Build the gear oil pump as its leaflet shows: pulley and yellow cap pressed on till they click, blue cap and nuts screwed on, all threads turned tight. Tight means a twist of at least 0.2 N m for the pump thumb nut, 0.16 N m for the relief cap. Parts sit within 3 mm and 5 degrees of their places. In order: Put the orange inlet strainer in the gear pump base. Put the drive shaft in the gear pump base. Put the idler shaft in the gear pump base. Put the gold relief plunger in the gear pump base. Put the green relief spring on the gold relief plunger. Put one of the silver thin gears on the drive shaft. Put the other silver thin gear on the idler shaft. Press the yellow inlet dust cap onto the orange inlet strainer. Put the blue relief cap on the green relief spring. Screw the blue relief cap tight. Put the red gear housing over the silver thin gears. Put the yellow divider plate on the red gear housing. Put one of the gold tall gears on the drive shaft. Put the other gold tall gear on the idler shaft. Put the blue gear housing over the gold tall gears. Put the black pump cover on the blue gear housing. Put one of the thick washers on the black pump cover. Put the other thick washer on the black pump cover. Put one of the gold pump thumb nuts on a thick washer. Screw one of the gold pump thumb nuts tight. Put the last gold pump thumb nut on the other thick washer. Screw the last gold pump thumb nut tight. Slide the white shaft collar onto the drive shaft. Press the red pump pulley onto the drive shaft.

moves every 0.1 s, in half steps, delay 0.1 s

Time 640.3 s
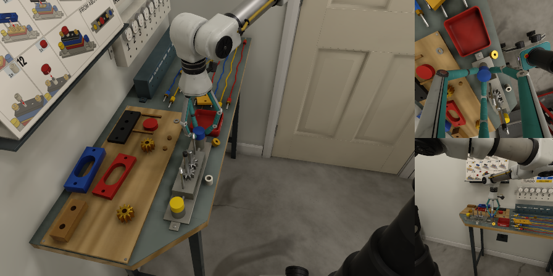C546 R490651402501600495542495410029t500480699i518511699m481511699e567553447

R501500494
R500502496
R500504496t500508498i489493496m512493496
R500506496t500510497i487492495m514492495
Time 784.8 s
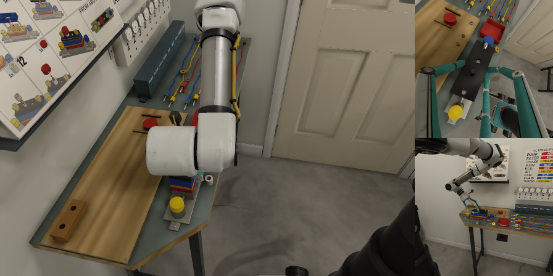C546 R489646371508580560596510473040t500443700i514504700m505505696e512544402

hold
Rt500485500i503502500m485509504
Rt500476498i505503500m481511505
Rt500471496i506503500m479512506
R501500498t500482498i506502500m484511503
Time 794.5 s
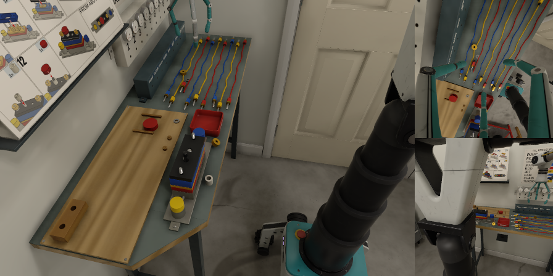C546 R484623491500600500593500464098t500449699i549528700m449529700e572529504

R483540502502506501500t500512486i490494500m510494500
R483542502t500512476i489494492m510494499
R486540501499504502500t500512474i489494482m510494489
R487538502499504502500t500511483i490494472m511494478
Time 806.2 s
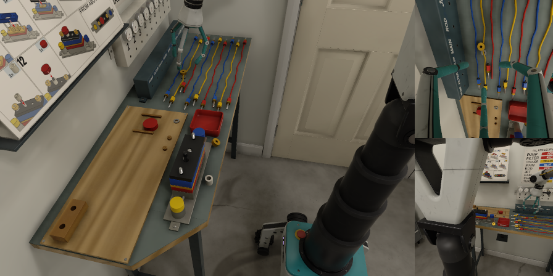C546 R474645490475597499566516426076t500455700i539523700m463522699e577540506

R496504532493522517500t500512500i489494500m510494500
R497506526495518513500t500512500i489494500m510494500
R497506519496516511500t500512500i489494500m510494500
R498508517497512510500t500511500i489494500m509495500
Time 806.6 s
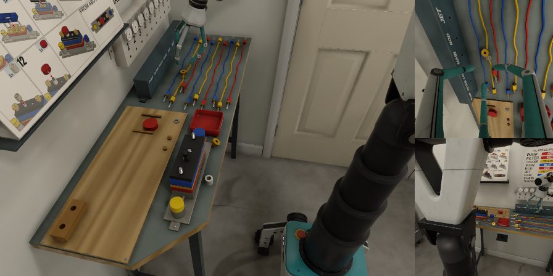C546 R473646495466594499555519418046t500471700i526515700m475515699e581542508

R499508515496512507500t500507498i491495498m508495498
R494504511497508505500t500502500i499499500m501499500
R485496506498506504500t500503499i497498499m503498499
R480506498t500512497i486492496m514492496
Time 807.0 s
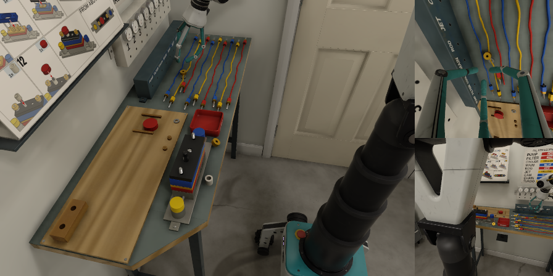C546 R472648497463593499550519415032t500477699i520511699m481511699e583543508

R480532496t500501501i499500501m501500501
R484556496m497502502
R490562497t500493502i508505503
R495546497
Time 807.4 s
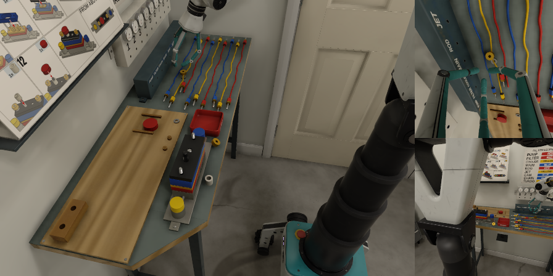C546 R468655497463593499549519415029t500479700i518511700m482510700e577546506

R499526497
hold
hold
hold
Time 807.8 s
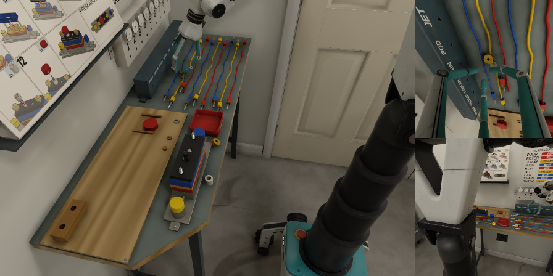C546 R468659497463593499549519415030t500478699i519511700m482511700e576548505

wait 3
R504506497e496500498
R504518497e491504495
R503526495
R503528495500498500500
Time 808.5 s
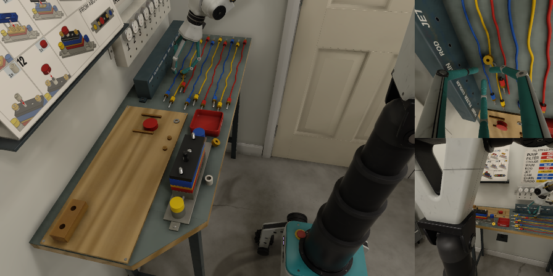C546 R468661497463593499549519415030t500478699i519511700m482511700e575549505

R503520495
hold
hold
hold
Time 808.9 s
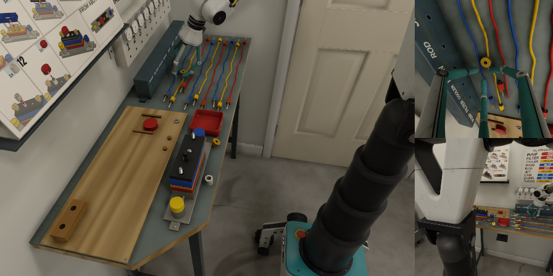C546 R468664497463593499550519415030t500478699i519511700m482511700e575550504

hold
R502500496
R501502498
R501506498
R502506496
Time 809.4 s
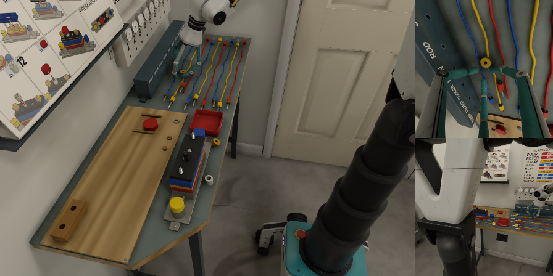C546 R468665497463593499550519415029t500478699i517510699m482511700e574550504

R502508496i503501500
R504508497i505502501
R504510497i506503502
R501510498i507504503
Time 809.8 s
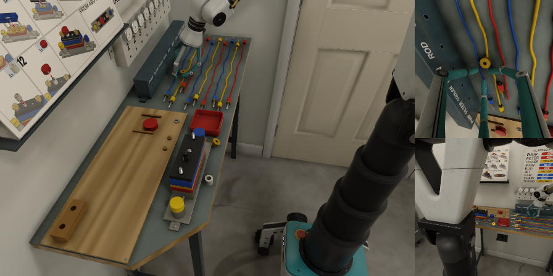C546 R468666497463593499550519415027t500478699i514508697m482511700e574551504

R501496498i508504504
Ri510505504
Ri511506504
hold
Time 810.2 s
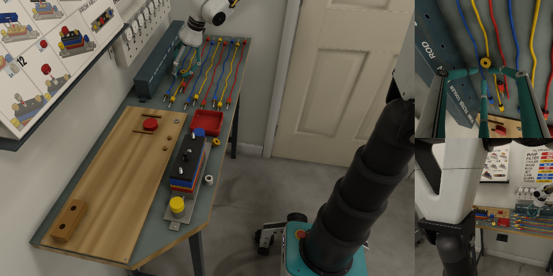C546 R468665497463593499550519415028t500478699i516509698m482511700e574550504

Ri510506503
hold
Ri510505503
R506504497504498500500
R507504495509494500500i510505503
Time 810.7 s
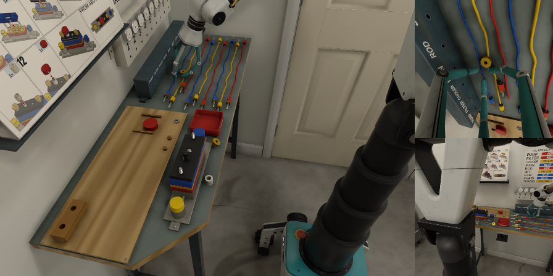C546 R468665497463593499550519415030t500478699i518510699m482511700e574550504

R508504493512490500500
R509504491513490498500i510506503
R509504491513488498500i511506504
R508502490514488499500
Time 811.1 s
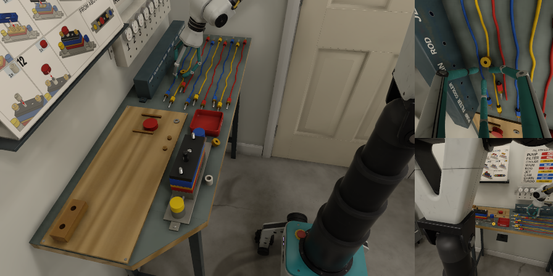C546 R468665497463593503554524419030t500478699i518510699m482511700e574550504

R513502489514488499500
R521502486514488499500i511507503
R520504488510490499500i510508503
hold
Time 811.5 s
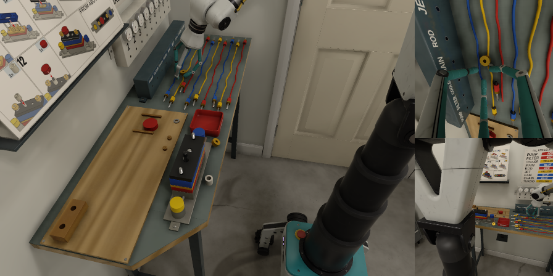C546 R470664495463593507560530426031t500478699i520509700m482511700e575550504

R507504495503498499500i508508502
hold
Ri507508502
R501496498
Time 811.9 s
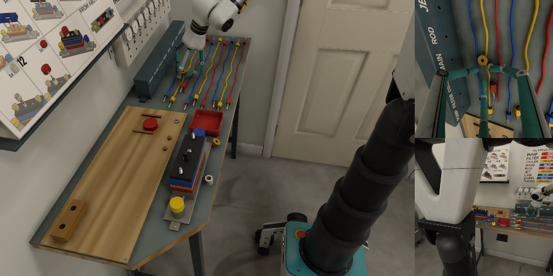C546 R471664495463593509561531427031t500478699i521510700m482511700e575550504

R504492497i506509502
R504486497
R505486496i504505501
Ri502502500
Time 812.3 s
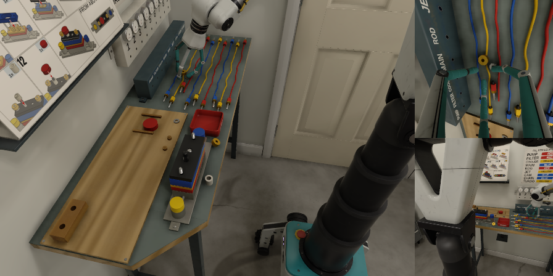C546 R471663495463593508561531427036t500478699i525517701m482511700e576550505

Ri497496499
Ri494494498
Ri494494498
hold
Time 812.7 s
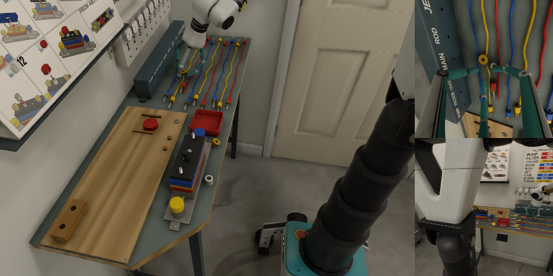C546 R471662495463593508561531427033t500478699i522513700m482511700e576549505

hold
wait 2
R504478500499500493500
R507460499497500485500
R510454499496500475500
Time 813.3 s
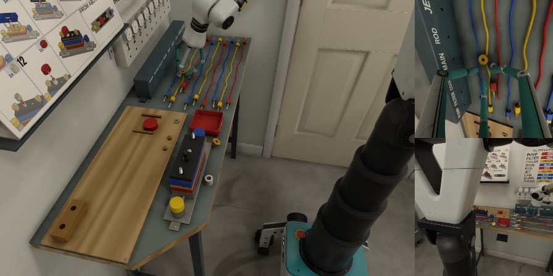C546 R472661495465593508562530427031t500478699i519511699m482511700e576548505

R512464495492500468500
R512480495491500466500
R511492497491500466500
R513506498491500466500
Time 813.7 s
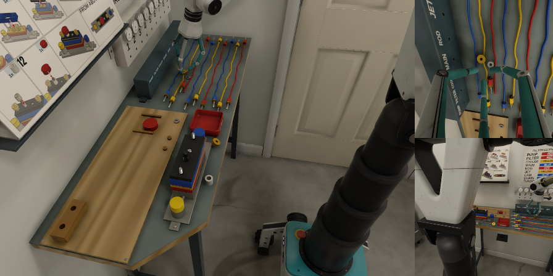C546 R474656495482598504566515426031t500478699i519511699m482511700e569544502

R513514498493500467500
R511514497495500477500
R507508495498500487500
R504500497
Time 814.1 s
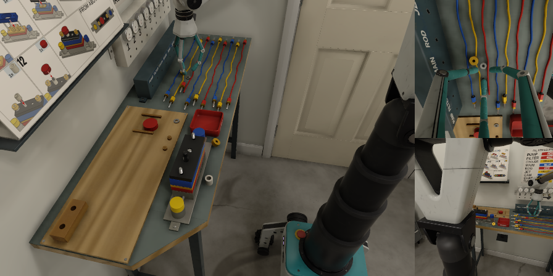C546 R477659495499600500567501426031t500478699i519511699m482511700e561545498

hold
hold
Rm499501500
Rt500489503i509505503m490506503
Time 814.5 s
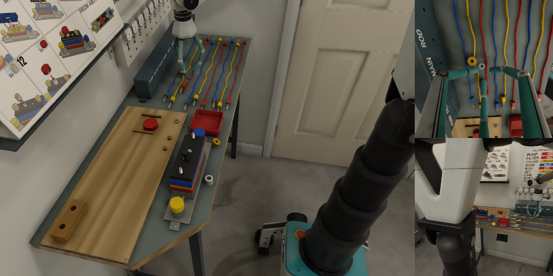C546 R477659494500600500567500426031t500478699i519511699m482511700e561545498

Rt500467506i530517506m470518506
Rt500445503i550529503m451528503
Rt500445498i552530497m448530497
Rt500462495i535520494m464520494
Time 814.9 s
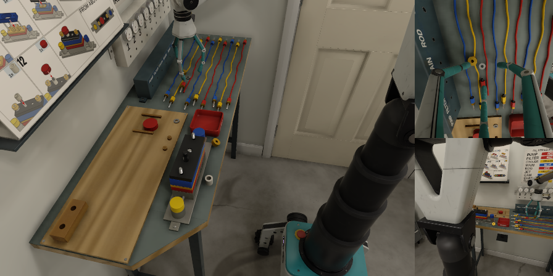C546 R477659495500600500567500426121t500433705i558534705m443533706e561545498

Rt500480496
Rm495503498
hold
R504494497t500502500i498499500m502499500
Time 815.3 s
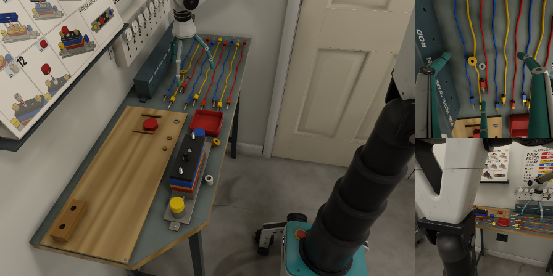C546 R477659495500600500567500426175t500404700i583548700m417548700e561545498

R504484497500506500500t500508500i493496500m507496500
R501472498500512500500t500511500i490494500m510494500
R501460498500520500500t500511500i490494500m509495500e503482504
R500450500500526500500t500511500i490494500m509495500e504474505
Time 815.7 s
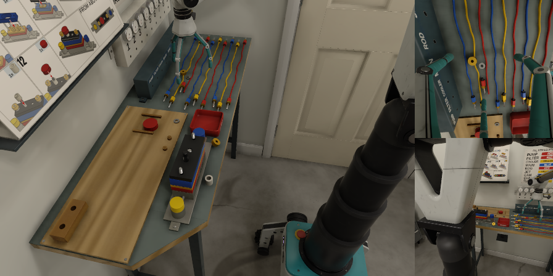C546 R477656495500600500563500422155t500415700i572542700m427542700e561544499

R502440501500534500500t500511500i490494500m509495500
R502432501500540500500t500510499i490495499m509495499
R502432501500544500500t500510500i490495500m509495500
R502438501501546498500t500511500i490494500m509494500
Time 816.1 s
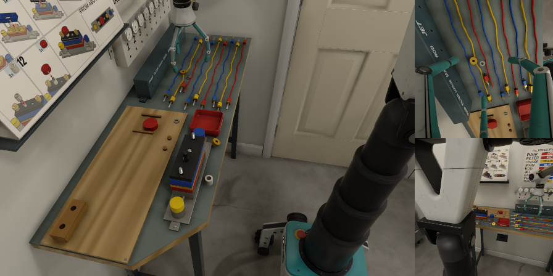C546 R477645495499600500544500410128t500429700i560535699m438536700e564538500

R502448501501546498500t500512500i489493500m510494500
R500458500500542500500t500511500i490494500m510494500
R502470501500536500500t500511500i490494500m510495500
R502480501500530500500t500512500i489494500m510494500
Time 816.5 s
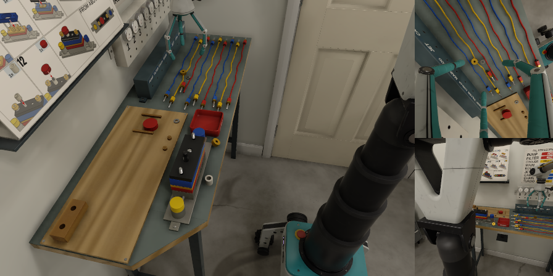C546 R477638496500600500520500402099t500444700i547527699m450529700e565536501

R500488500500524500500t500511500i490494500m510494500
R501492498500520500500t500512494i490494489m510494498
R501496498500518500500t500512483i490494478m510494487
R503498499500518500500t500512474i490494470m510494478
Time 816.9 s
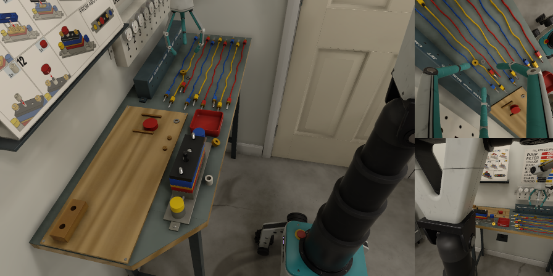C546 R477637496500600500508500400070t500458696i534519693m462522698e565536501

R501500498500520500500t500512475i491495479m510494472
R501504498500522500500t500511485i491495490m509495481e493496496
R501508498500528500500t500509494i497499498m509495490
R502512501500530500500t500502498i496498499m502499497
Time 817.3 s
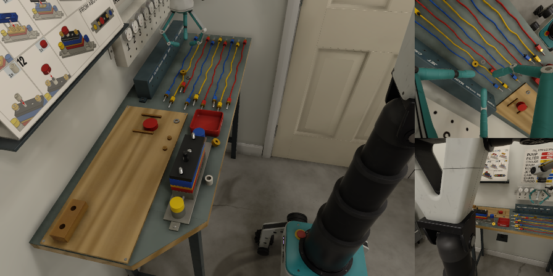C546 R477638497500600500493500400037t500475668i521512668m477513668e565535501

R502518501500530500500t500503500m503498499
R502520501500528500500t500502499i497498499m502499499
R500522500500526500500t500506497i494496497m507496497
R501522498502524501500t500501500i499499500m501500500
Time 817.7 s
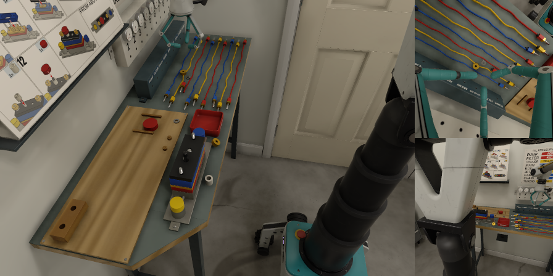C546 R477642497500600500476500403029t500479666i518510666m481511667e564537500

R502528496t500499501i501501501m500500501
R502534496500508500500i503502502
R502560496
R501584498
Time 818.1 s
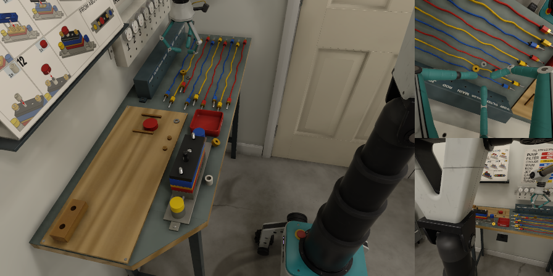C546 R477648497500600500469500405030t500478667i519511667m481511667e562540499

R504606497e471552477
R503606499502500501500e470552475
R504590497
R504568497
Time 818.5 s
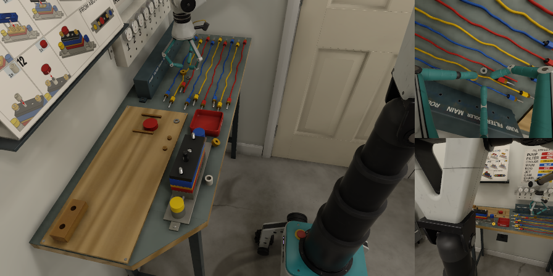C546 R477666497501600500469500405031t500478667i519511667m481511667e558548495

R502538496
R502516496
hold
hold
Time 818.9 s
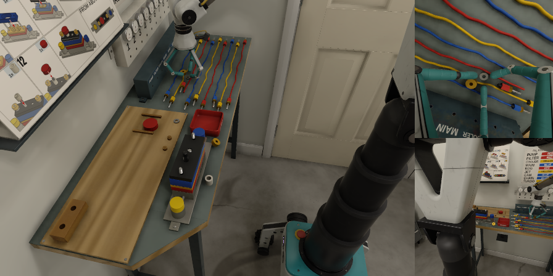C546 R477671497500600500469500405031t500478667i519511667m481511667e557551494

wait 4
R501500498
R501504498
R501510498
R502512496
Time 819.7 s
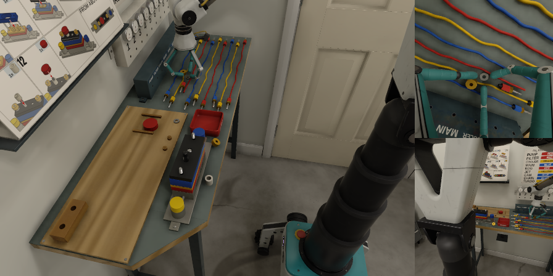C546 R477673497500600500469500405031t500478667i519511667m481511667e556552494

R502512496
hold
R503502499
hold
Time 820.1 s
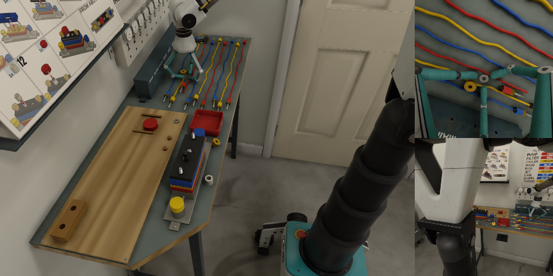C546 R477674497500600500469500405031t500478667i519511667m481511667e556553493

hold
R502498496
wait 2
R502500496
R502502496
R502504496
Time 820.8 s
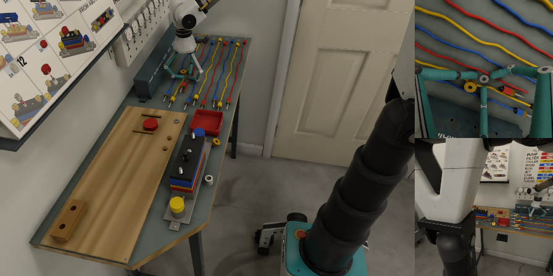C546 R477675497500600500469500405031t500478667i519511667m481511667e556554493

R502504496
hold
R502496496
Rt500500501
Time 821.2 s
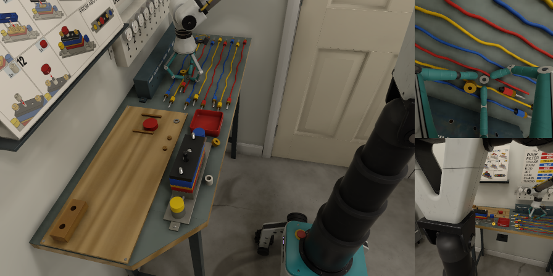C546 R477675497500600500469500405030t500478667i519511667m481511667e555554493

hold
Rt500500501
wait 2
Rt500503500i498499500m502499500
Rt500505500i496497500m504498500
Rt500505500m504498500
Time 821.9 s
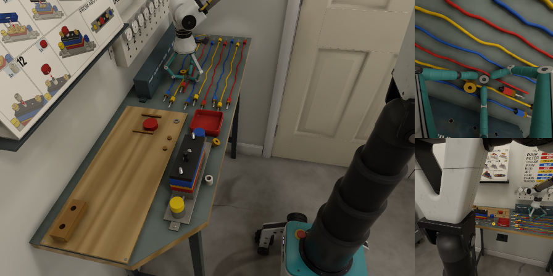C546 R477675497500600500469500405026t500481667i517510667m483510667e556554493

Rt500505500i496497500m504498500
Rt500505500i496498500m504498500
Rt500505500i496498500m504497500
Rt500505500i496498500m504497500
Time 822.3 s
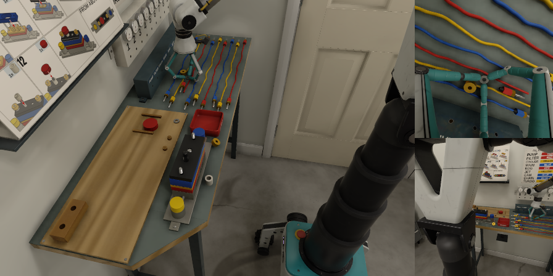C546 R477675497500600500469500405015t500487667i513507668m487507668e556554493

Rt500501500i498499499m501499499
R503500499t500502498i495497497m504498497
Rt500502497m505498496
Rm505498497
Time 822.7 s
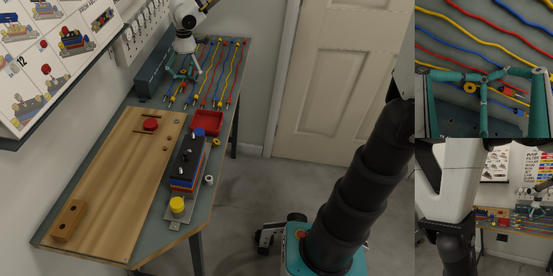C546 R477675497500600500469500405013t500488667i512507667m488507667e556554493

Rt500502499m504498498
R502498496
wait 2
R502494496
R503488495
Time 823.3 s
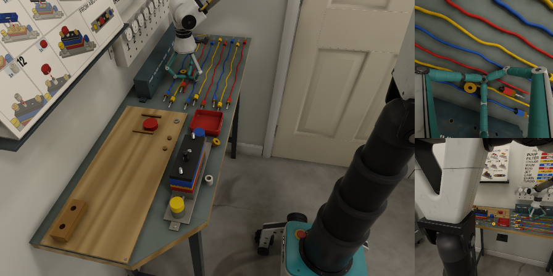C546 R477675497500600500469500405013t500488666i512506667m488507666e556554493

R504472489
R504456475
R506442451
R507432424500498500500
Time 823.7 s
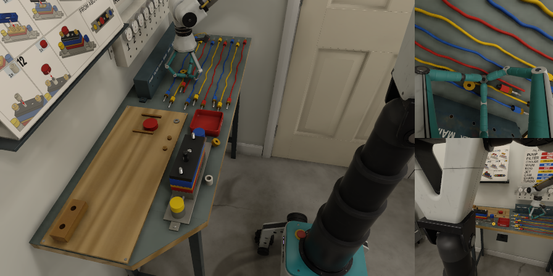C546 R477671495500600500469500405013t500488666i512506667m488507667e558550495

R508428402e508462511
R509430391500496500500e505464507
R512436386e495468502
R510438385e492474498
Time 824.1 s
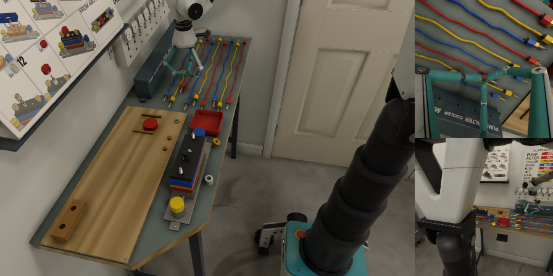C546 R478659479500600500471500404013t500488666i512506667m488507667e559544497

R511442383498498499500e483478493
R511446380e477480488
R512452379498496499500
R512454379
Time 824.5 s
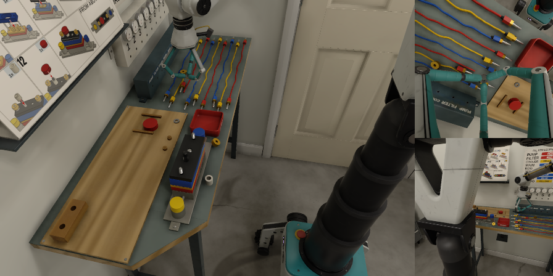C546 R480650459500600500472500404013t500488666i512506667m488507667e556540495

R511460376i497498498m503497499
R512464374500498500500
R513470372500496500500e454492463
R513474372e449494456
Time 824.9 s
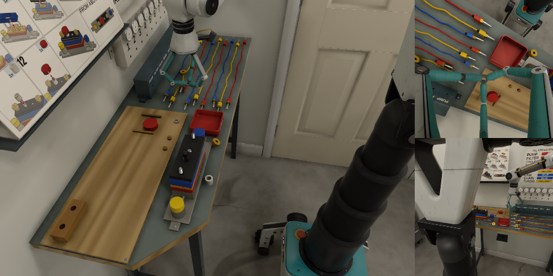C546 R482644438500600500473500404013t500488666i512506667m488506667e549538490

R511478372e448496453
R511484372498498499500e446502448
R511492372e445506443
R511494372500496500500e445506438
